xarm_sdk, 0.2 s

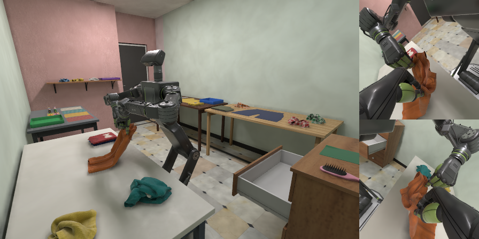R 304 -40 995, -3 -1 -100, 9 100 -1, 0, tips 16 44 124, 17 59 125, 5 49 125, -13 47 122, -28 49 109. L 319 86 996, -3 1 -100, 10 100 0, 0, tips 14 -43 125, 16 -56 127, 7 -45 63, -10 -43 56, -22 -42 51. Base. Camera 677 1137 1370, -57 -77 -27, -80 60 -2
right.set_servo_cartesian([303.6, -39.6, 995.1, -179.4, -1.5, 174.8])
right.set_gripper_position(0)
right.move_thumb(16.2, 44.2, 124.2)
right.move_index(16.9, 58.7, 125.4)
right.move_middle(4.7, 48.6, 125.5)
right.move_ring(-12.7, 47.4, 122.1)
right.move_little(-27.9, 49.1, 109.2)
left.set_servo_cartesian([319.5, 85.9, 995.7, 179.7, -2.0, 174.5])
left.set_gripper_position(0)
left.move_thumb(14.0, -42.7, 125.3)
left.move_index(16.0, -56.3, 126.8)
left.move_middle(6.7, -44.7, 63.0)
left.move_ring(-9.9, -43.2, 56.0)
left.move_little(-21.7, -41.7, 50.8)
base.move(0.0, 0.0, 0.0)

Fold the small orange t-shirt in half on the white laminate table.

right.set_servo_cartesian([306.5, -42.8, 976.3, -179.4, -4.2, 174.7])
right.move_thumb(20.1, 80.5, 102.4)
right.move_index(19.8, 36.3, 115.9)
right.move_middle(5.5, 37.6, 118.6)
right.move_ring(-12.7, 47.8, 122.0)
right.move_little(-27.7, 49.8, 109.2)
left.set_servo_cartesian([321.1, 83.1, 977.6, 179.7, -4.7, 174.5])
left.move_thumb(19.9, -84.1, 102.6)
left.move_index(24.8, -13.6, 101.5)
left.move_middle(6.7, -44.4, 63.1)
left.move_ring(-10.1, -42.8, 55.4)
left.move_little(-21.3, -41.5, 51.1)
base.move(-0.1, 0.1, 0.0)
